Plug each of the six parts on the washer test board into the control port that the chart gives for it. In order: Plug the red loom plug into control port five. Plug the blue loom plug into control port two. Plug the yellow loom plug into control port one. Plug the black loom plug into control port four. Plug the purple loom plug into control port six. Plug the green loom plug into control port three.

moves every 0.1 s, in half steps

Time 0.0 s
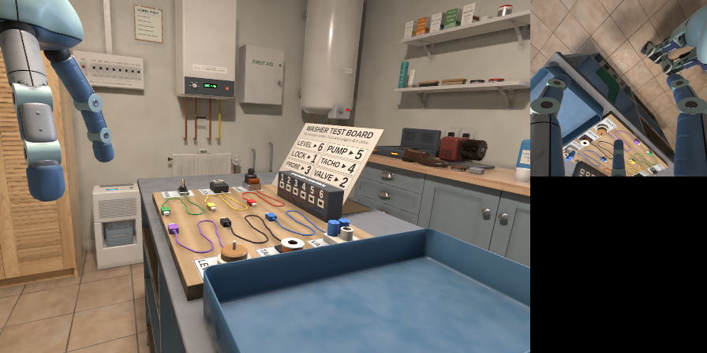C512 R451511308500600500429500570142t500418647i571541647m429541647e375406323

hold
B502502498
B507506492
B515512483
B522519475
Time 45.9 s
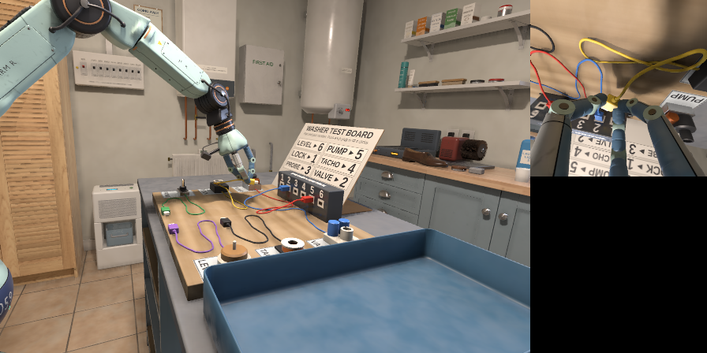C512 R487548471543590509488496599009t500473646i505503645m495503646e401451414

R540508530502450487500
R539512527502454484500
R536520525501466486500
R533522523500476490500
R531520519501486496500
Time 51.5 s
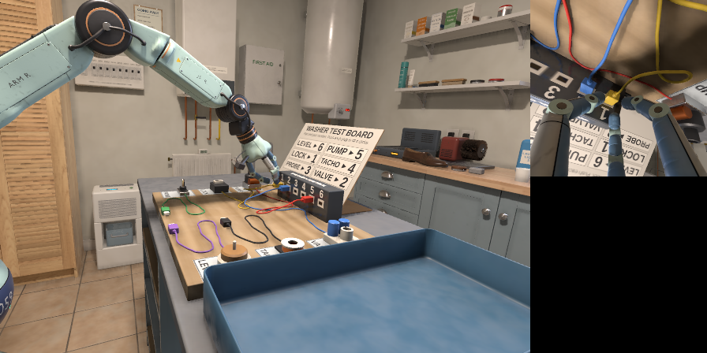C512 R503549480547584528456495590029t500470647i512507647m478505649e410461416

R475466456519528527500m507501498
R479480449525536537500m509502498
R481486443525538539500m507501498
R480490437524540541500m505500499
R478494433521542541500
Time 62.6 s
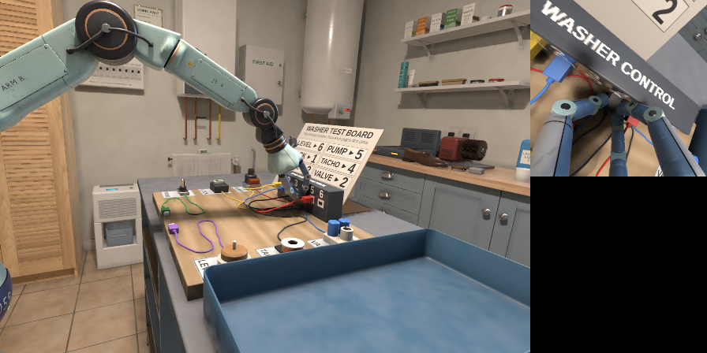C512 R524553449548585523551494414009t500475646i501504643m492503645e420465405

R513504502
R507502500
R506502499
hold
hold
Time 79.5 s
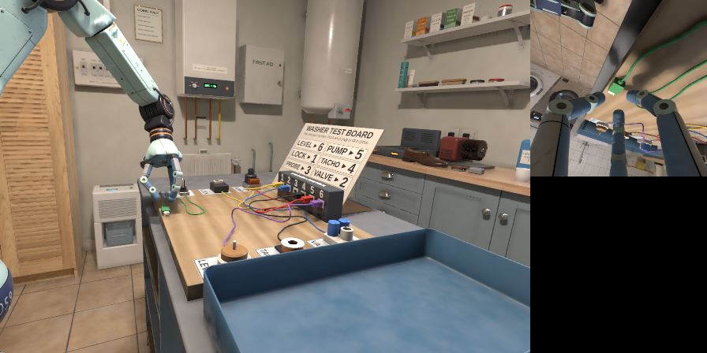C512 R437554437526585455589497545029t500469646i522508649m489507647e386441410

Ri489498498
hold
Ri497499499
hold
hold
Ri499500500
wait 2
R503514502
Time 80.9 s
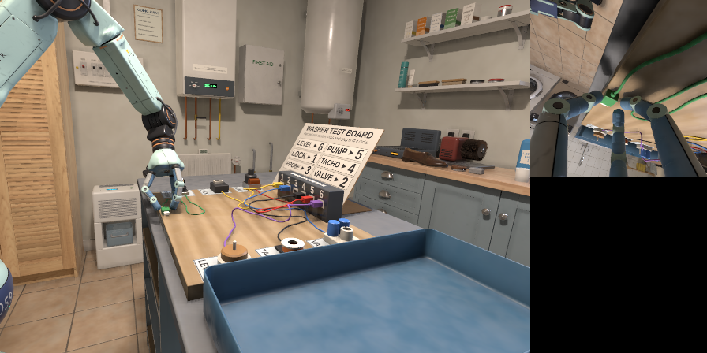C512 R438561437526585454590497544023t500466646i510506647m489506647e389445414

hold
hold
R500500500
hold
Rt500505500i495497500m505497500
hold
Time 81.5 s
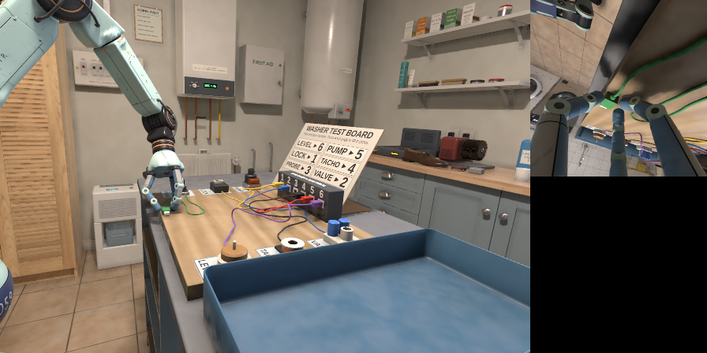C512 R438562437526585455590497544018t500468647i508504647m491505647e389445414

R500502500t500505500i495497500m505497500
Rt500502500i496498499m504498499
Rt500512496i485492490m515492490
Rt500523490i472484476m528485476
R500500500t500531483i465480463m535480463
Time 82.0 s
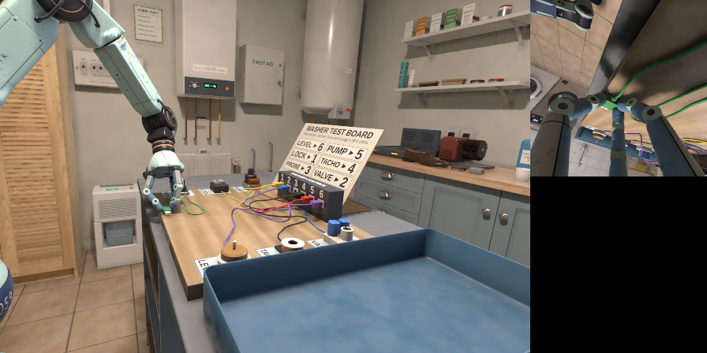C512 R438562437526585455590497544010t500472646i505502646m495502646e389445415

R502488501500496503500t500530484m534481465
R506474502502492504500i465480465m534481466
R510468503502488504500
R516468505504482505500
R527470511505474506500
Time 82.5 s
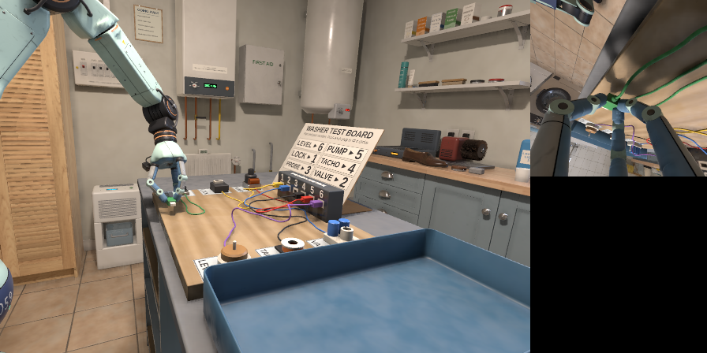C512 R441555439527587460584499555009t500473645i505502646m495502646e387442410

R538472513507466508500
R550474517507458508500
R558476519507452508500
R561480522505450506500
R566484522506448505500
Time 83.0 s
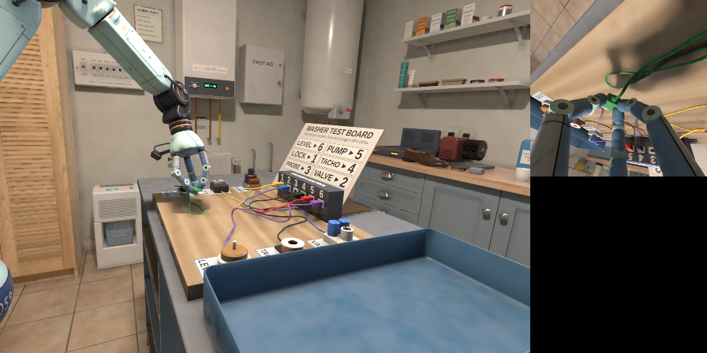C512 R456549444534592478554500584009t500473645i505502646m495502646e387440405

R570490523506448502500
R571494522506450499500
R573496523505452496500
R573496523505450494500
R576500522503450492500
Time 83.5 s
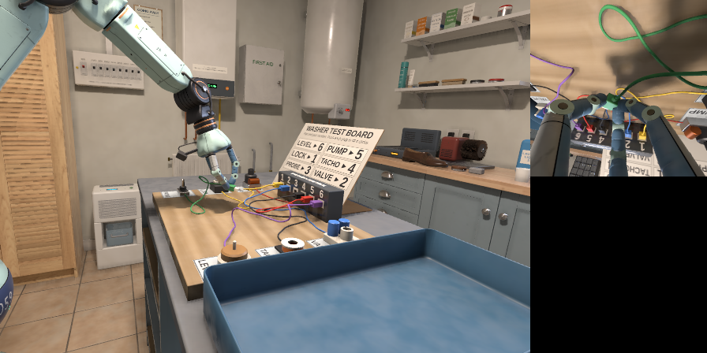C512 R476548451540592500510496599009t500473645i505502646m495502646e392442404

R576502522502452491500
R579504522501452488500
R579506522502454487500
R576510522501458486500
R570514520501464486500
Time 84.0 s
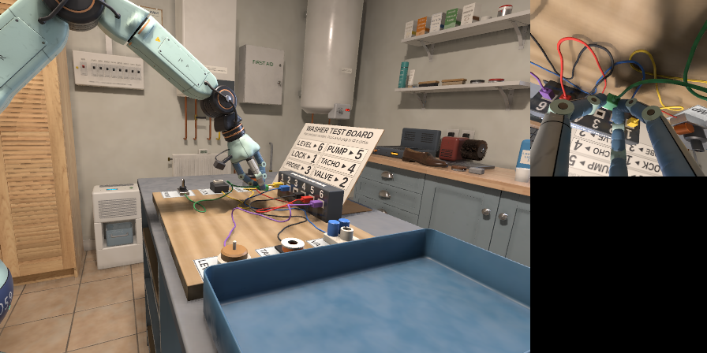C512 R498549457546587518468497595009t500473645i505502646m495502646e403449406

R561520519501472488500
R551522516500482493500
R539518515501490496500
R532510514
R522504511501498498500
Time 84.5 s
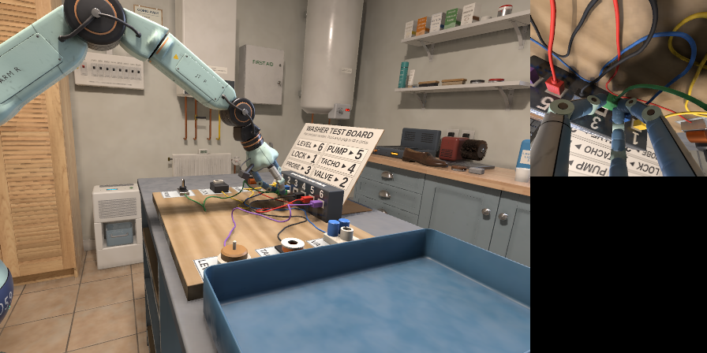C512 R509553461547585524456498590009t500473645i505502646m495502646e412458408

R511502506
R503500502
hold
hold
hold
R504500501505498496500
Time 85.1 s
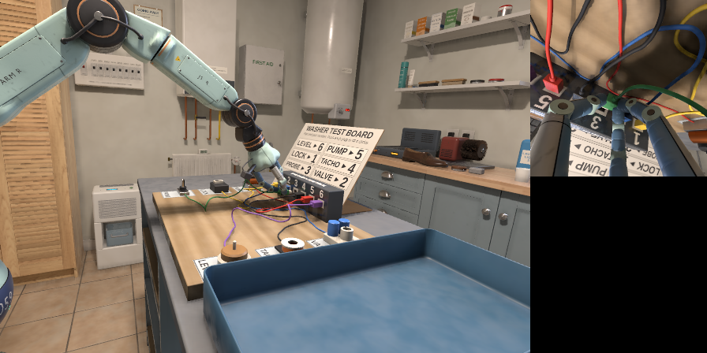C512 R510554462548584525456498590009t500473645i505502646m495502646e413459409

R512500501510496493500
R514500501
R512502501
R508502503
R508500503
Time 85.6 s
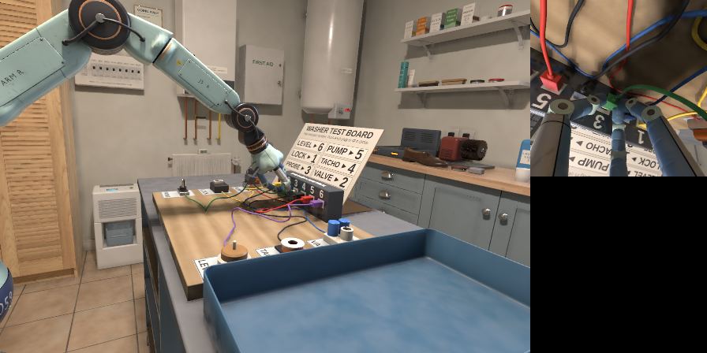C512 R513554463549582529454496589009t500473645i505502646m495502646e414460408

R508498503
R508498503
R509500504
R511500506
hold
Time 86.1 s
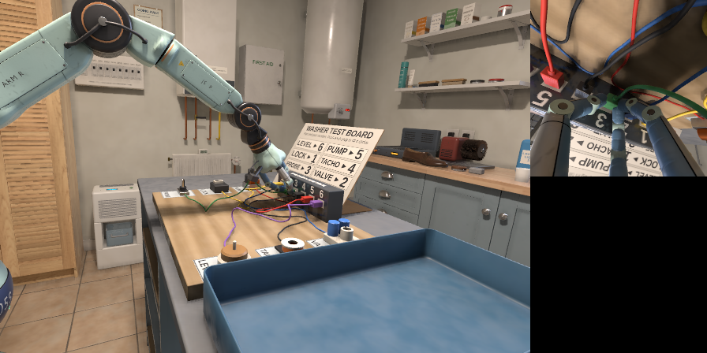C512 R515553463549582529454496589009t500473645i505502646m496502646e415461409

R505502504
hold
hold
R511502506
R516502509
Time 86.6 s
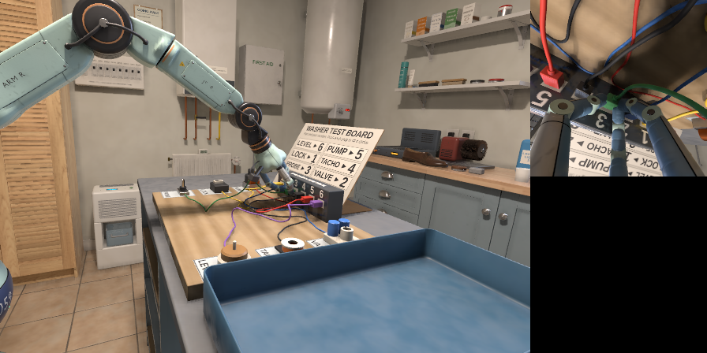C512 R515554463549582529454496589009t500473645i505502646m496502645e415462409

R517504510t500529485
R519504512
R514504508
hold
R506504505
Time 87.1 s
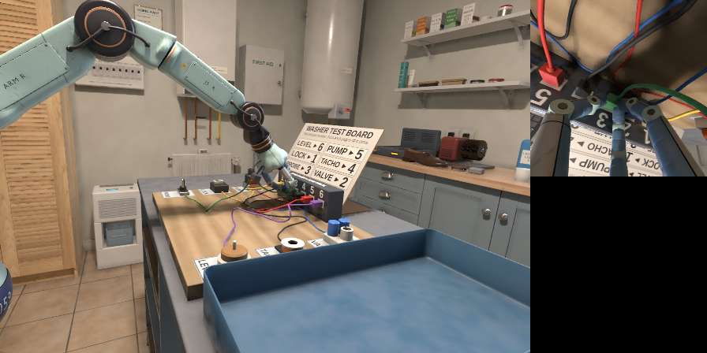C512 R516553464549582529455496589009t500473645i505503646m496502645e416463409

R503502502
R502502501
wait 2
Rt500507498i478488482m520489483
Rt500492503i507504500m493504501
Rt500489504
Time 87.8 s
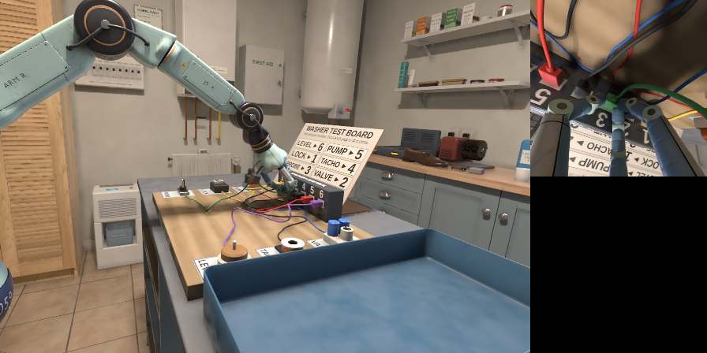C512 R516553464550582529454496589012t500471646i506503646m495503645e416462409

Rt500489504
Rt500499500m496503501
Rt500504498i501501501m493504502
R503502500t500509496m490505503
Rm488506504
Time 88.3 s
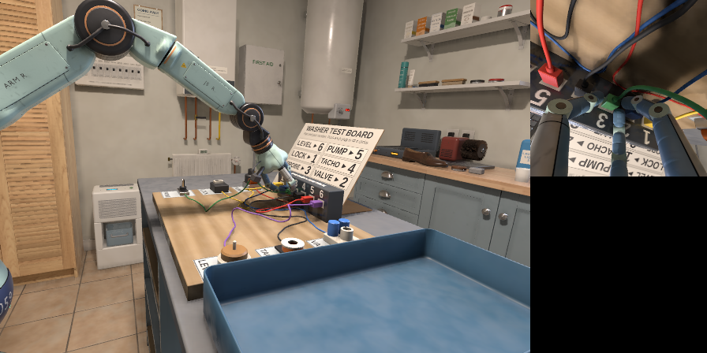C512 R516554464550582530454496589021t500469647i512507647m491507646e416462409

Rt500502499m486505504
Rt500499501m485504505
Rt500497502m484503505
Rm484502505
R502496504t500502500i512507500m487507499
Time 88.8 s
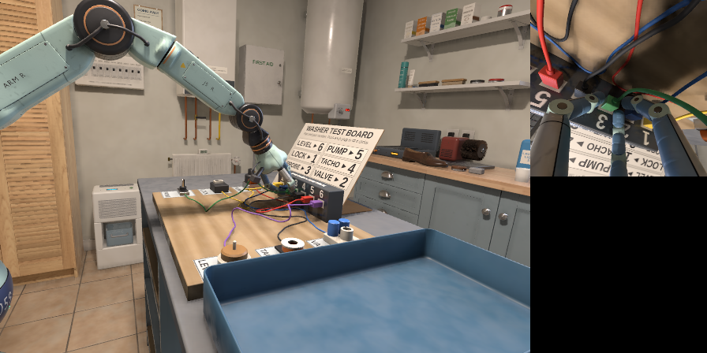C512 R516554463550582530454496589024t500469647i512507647m487508648e416462409

R490478497t500491500i522513500m475514498
R476458489t500486500i525514500m465520497
R459438481m465518497
R448428476t500493499m477512497
R436428469m499500501
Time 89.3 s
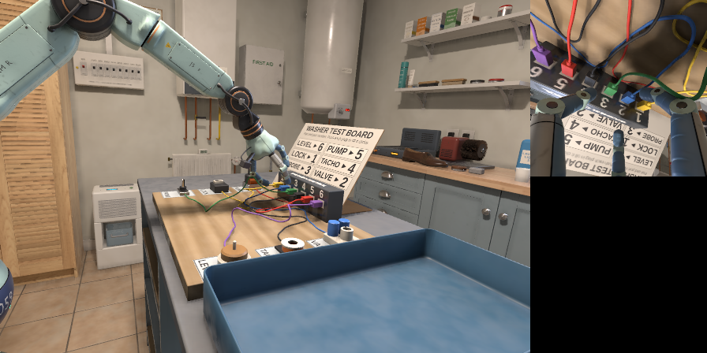C512 R508542460550581530454496589080t500456647i538521647m451528643e407452404

R427432464m508495503
R427442464m510494503
R433452466
R445462473
R460472480
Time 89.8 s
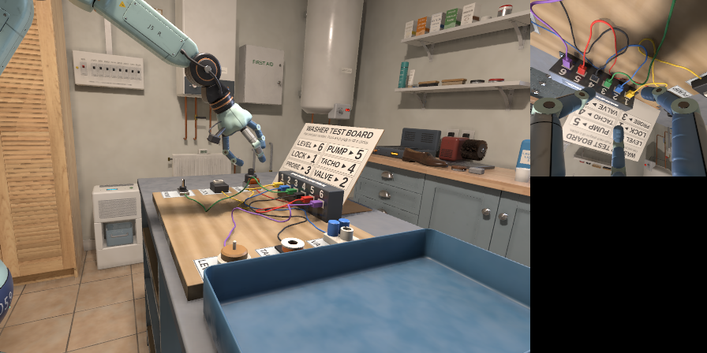C512 R490527451550581530454496589074t500455646i539522647m460523647e389438395

R480486490m501500500
R494496498
hold
hold
hold
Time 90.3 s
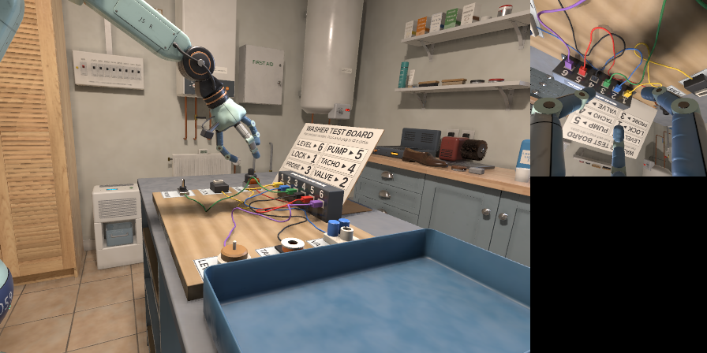C512 R487525450550582530454496589074t500455646i539522647m461523647e386436394

hold
hold
hold
hold
hold
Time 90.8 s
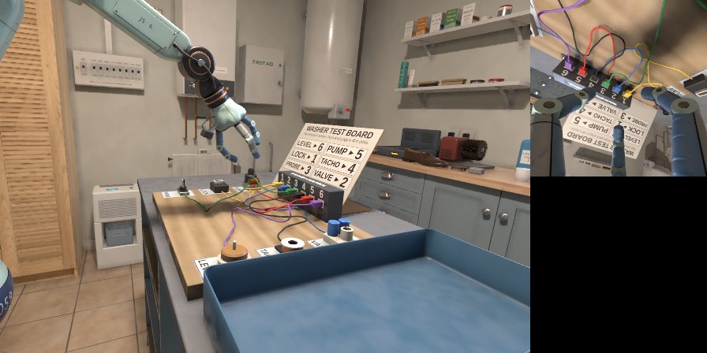C512 R487525450549582530454496589074t500455646i539522647m461523647e386436394

hold
hold
hold
hold
hold
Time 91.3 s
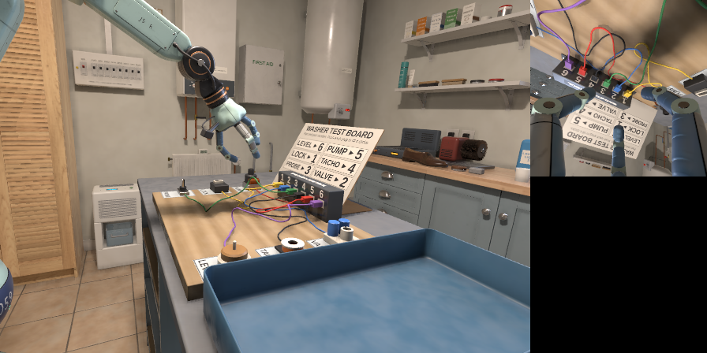C512 R487525450549582530454496589074t500455646i539522647m461523647e386436394

done
